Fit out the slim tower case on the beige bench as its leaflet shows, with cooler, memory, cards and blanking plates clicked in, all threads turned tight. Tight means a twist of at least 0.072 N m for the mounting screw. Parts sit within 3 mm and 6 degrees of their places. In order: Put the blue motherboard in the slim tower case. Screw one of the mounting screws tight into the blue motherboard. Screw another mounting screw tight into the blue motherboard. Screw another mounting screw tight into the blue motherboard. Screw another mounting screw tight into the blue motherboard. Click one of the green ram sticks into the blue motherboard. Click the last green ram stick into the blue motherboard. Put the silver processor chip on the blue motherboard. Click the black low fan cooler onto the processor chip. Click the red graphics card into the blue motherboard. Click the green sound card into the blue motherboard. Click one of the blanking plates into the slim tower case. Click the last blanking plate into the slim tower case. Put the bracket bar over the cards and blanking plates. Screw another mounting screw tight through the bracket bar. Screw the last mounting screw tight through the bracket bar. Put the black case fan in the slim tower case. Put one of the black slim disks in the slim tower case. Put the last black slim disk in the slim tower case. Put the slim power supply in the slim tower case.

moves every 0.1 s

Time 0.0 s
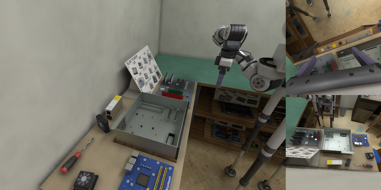C534 R597595419501600500451501413110e625560501

hold
B500501500
B501505498
B501509496
B502514494
B502519493
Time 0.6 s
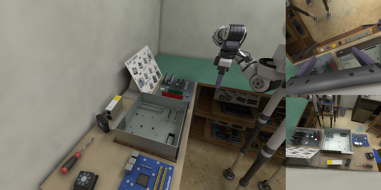C534 R595595417501600500450500413110e624560499

B503523491
B503527490
B504531488
B504534487
B505537486
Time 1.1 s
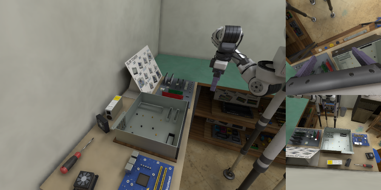C534 R587595410501600500447500415110e619560490

B505540485
B506542484
B506543483
B506544483
B506545482
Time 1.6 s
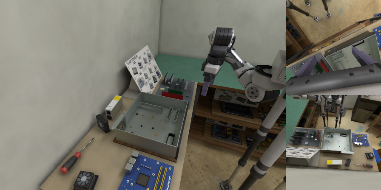C534 R576595401501600500442501418110e611560478

B506545482
B506544483
B506543484
B506542484
B505540484
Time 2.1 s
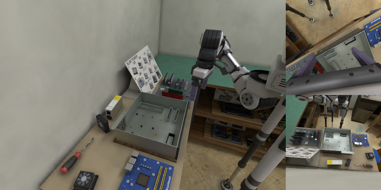C534 R560595390501600500437501422110e602560466

B505537485
B504534487
B504531488
B503528489
B503524491
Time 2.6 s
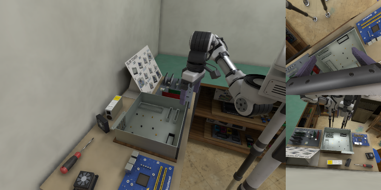C534 R549595384501600500433501426110e595560457

B503519493
B502515494
B501510496
B500506498
hold
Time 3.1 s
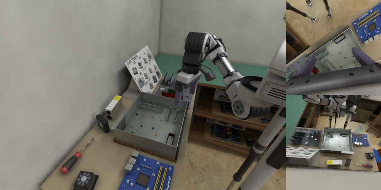C534 R545595381501600500432501427110e591560454

hold
hold
R495506491500505500460
R490512480500512500460
R484519468500518500460e466493487
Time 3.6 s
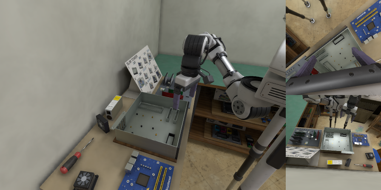C534 R543597377501600500426501433110e589557452

R480523461500522500500e447507485
R478525457499524500460e441513481
R478525457499525501461e445512477
R478525457499525501500e445517474
R478525457500525501500e448516470
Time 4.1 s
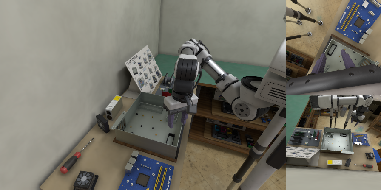C534 R532610355501600500405501469044e561562440

R478526456499525500500e453515467
R478525456499525501500e458514465
R478526457500524501500
R478526457500524501500
R479527459499525501500
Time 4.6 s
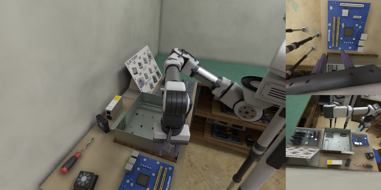C534 R523622335501600501400501509044e540566420

R481529463499524501500
R487533475499515500500
R493535487499506500500
R497533496
R499528499
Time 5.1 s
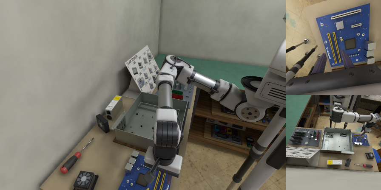C534 R516641321501600500407501536044e532571409

R500517500
hold
hold
hold
R497506500501500500500
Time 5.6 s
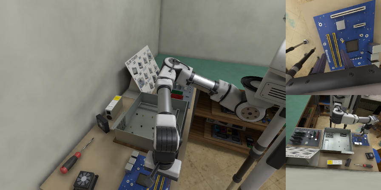C534 R516645321500600500407501536044e532573409

R496512500
R497515500
R499515500
R500515500
R500514500
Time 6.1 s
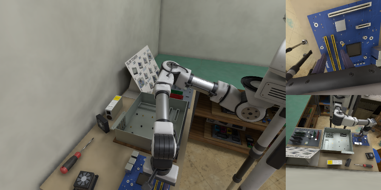C534 R515653321500600501407500536044e530577408

R500509500
hold
R500500500
R500500500500500500460
R500500500500500500460
R500500500500500500460
hold
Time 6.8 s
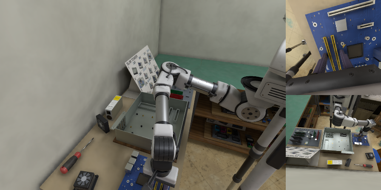C534 R515654321500600501407500536032e530578408

R500500500500500500468
hold
hold
hold
R500490500
R500479500
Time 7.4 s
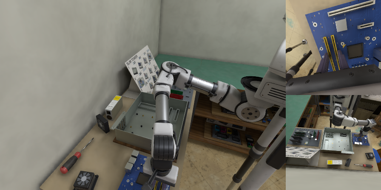C534 R515652321501600500407501536027e530577408

R500464500
R500453503
R500451512
R500457523e513494521
R501472537e515509532
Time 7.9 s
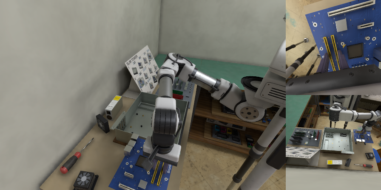C534 R515630327501600500407501536027e535569413

R500487547e521511540
R500496553
R501499553
R501500553501500501500
R501499553
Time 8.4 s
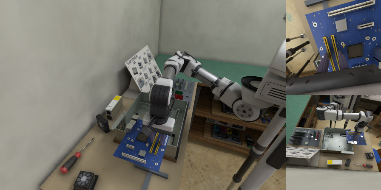C534 R515629355501600500406501535027e549574435

R501499553
R501499553e540499529
R501499553e541498526
R501500553
R500504551
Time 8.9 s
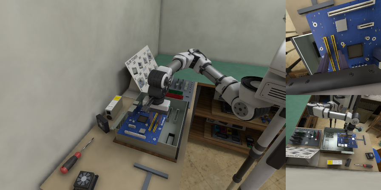C534 R515629383501600500406501535027e569576451

R500509547
R500519535
R500528522
R500534510
R500534503
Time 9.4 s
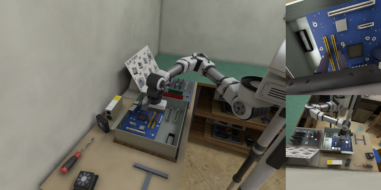C534 R515641396501600500406501535027e580584458

R500531500
R500526500
R500515500
hold
hold
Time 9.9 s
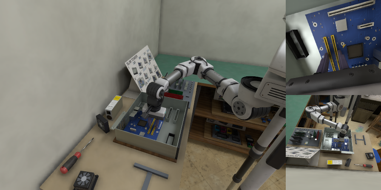C534 R515652396501600500407501536027e579589458

R500498500501500502500
hold
hold
R499499500
hold
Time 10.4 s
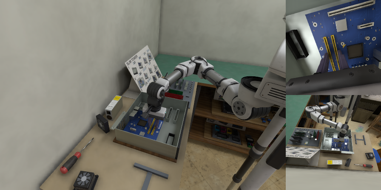C534 R515652396500600500407500536027e579589458

hold
hold
R498502499
R496505498
R496506499
R498505500
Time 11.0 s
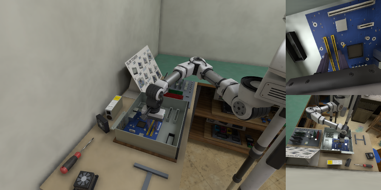C534 R514654395500600500407500535027e578590458

R500504500
R500504500
R500502500
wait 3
R500500500500500500513
hold
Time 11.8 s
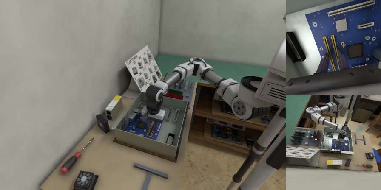C534 R514655395500600500407500535027e578591458

hold
hold
hold
hold
hold
hold
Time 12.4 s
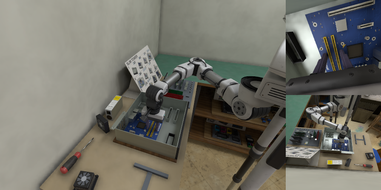C534 R514655395500600500407500536040e578591458

R500488500
R500475500
R501461500
R502453503500501500479
R510454512500505500500
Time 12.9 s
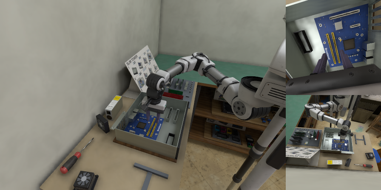C534 R514638396500600500407500537040e579583458

R519462522500510500500
R527477532500516500500
R531491538500520499500e549500510
R534498541500521499500
R535500541500520500500
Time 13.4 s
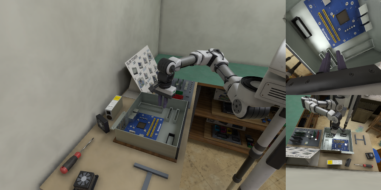C534 R527630413500600500421500561019e602579462

R535500541500520500500
R534500541500520500500
R534500541500520499500
R534500541500520499500
R534500541500520500500
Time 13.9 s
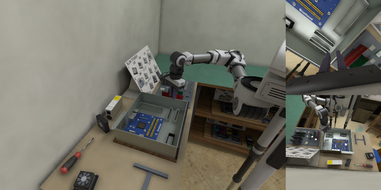C534 R547630437500600500451500587019e630581461

R534500541500520500500
R534500541500520500500
R534500541500521499500
R535500541501521499500
R535500541501520500500
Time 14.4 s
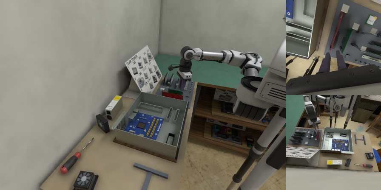C534 R564630459500600500487500599019e652582454

R534500541500520500500
R534500541500520500500
R534500541500520500500
R534501541501520500500
R532506538501519499500
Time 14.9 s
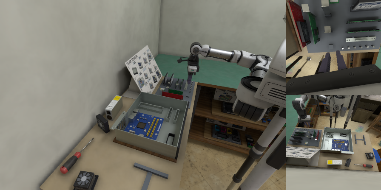C534 R582630481500600500524500597019e663583447

R527513533500517499500
R518523522500511500500
R509531510
R502533503e504520500
R500528501
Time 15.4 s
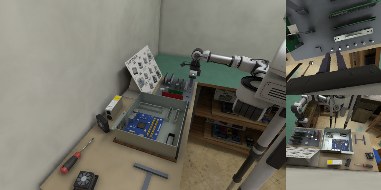C534 R588644489500600500536500593019e667590445

R499516500
hold
hold
R500500500
R500501500
R501506498
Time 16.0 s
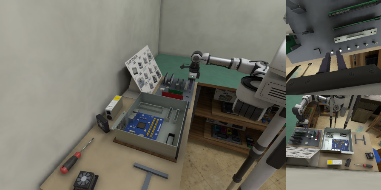C534 R588646489500600500536500593019e667592445

R502510496
R502512496
R501511497
R501510498
R501509499
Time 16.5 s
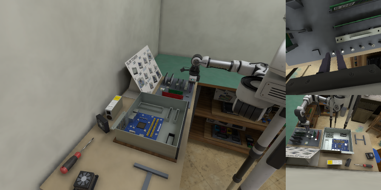C534 R589652487500600500536500593019e668595445

R500506500
hold
hold
R500500500500500500481
hold
hold
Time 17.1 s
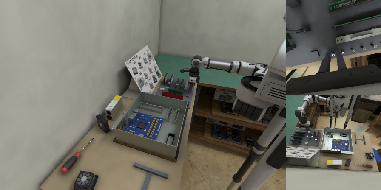C534 R589653487500600500536500593013e668596445

hold
hold
hold
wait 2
R500487500
R500474500
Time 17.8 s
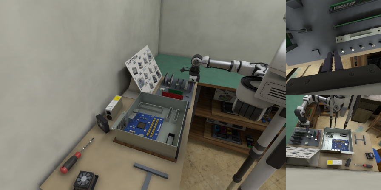C534 R589650487500600500536500593008e668595445

R499460499
R497453495
R489455485
R481464473
R474480463
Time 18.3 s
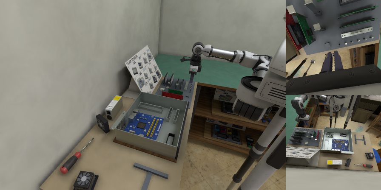C534 R583629479500600501536499593008e666583445

R471492458
R469499456
R468500456e482496512
R468500455
R468500455
